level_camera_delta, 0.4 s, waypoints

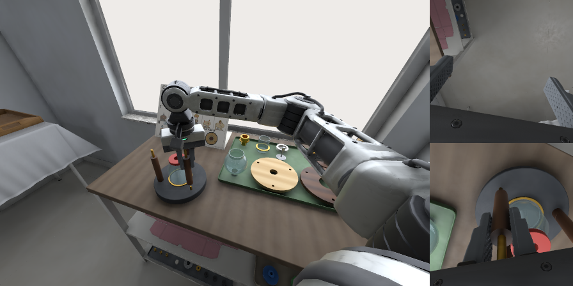R -86 313 341, 0 100 0, -96 0 -29, 20. L -372 -6 2, 0 100 1, -64 1 -77, 110. Base. Head -31 35. Camera 465, 0 57 82, 100 0 0

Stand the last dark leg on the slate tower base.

R502516499501500501489 L500500500 B500500500
